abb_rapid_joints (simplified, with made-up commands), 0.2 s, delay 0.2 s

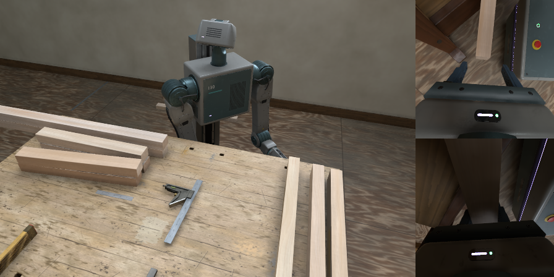R joints 1 -10 72 3 -72 92, 440 -107 322, 1 21 -98, -100 5 0, 43. L joints 2 3 84 31 -91 -91, 451 170 417, -7 -47 -88, -100 2 7, 80. Torso joints 553. Camera 1279 -687 1743, -71 36 -60, 46 89 0
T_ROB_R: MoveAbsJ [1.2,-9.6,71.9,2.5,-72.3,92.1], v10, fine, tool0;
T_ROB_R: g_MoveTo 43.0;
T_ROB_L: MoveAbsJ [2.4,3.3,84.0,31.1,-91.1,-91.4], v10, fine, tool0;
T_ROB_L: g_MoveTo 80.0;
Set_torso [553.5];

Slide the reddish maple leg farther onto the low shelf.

T_ROB_R: MoveAbsJ [1.5,-8.2,72.6,-17.4,-74.5,95.2], v400, fine, tool0;
T_ROB_R: g_MoveTo 32.9;
T_ROB_L: MoveAbsJ [2.3,3.3,84.0,31.2,-91.0,-91.4], v10, fine, tool0;
